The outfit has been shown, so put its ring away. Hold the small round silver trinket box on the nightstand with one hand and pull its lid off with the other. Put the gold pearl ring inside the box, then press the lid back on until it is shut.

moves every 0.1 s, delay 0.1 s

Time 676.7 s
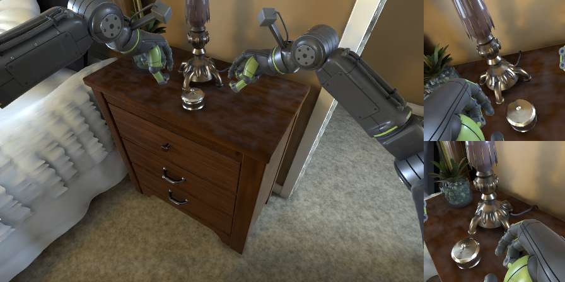C546 R510582378433574497496500600015t517525607i517569608m506543574r490540566l478539560e595581308 L473577379528596506490509401014t517474606i518433608m506456574r490460566l479460559e412547291

hold
hold
hold
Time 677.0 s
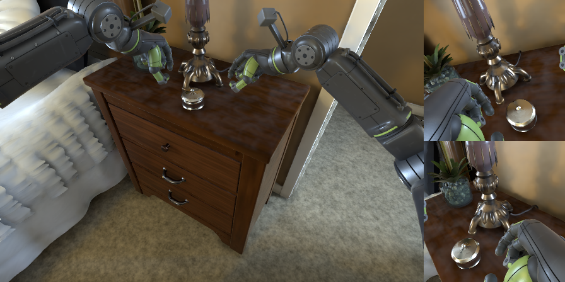C546 R510582378433574497496500600015t517525607i517569608m506543574r490540566l478539560e595581308 L473577379528596506490509401014t517474606i518433608m506456574r490460566l479460559e412547291

done
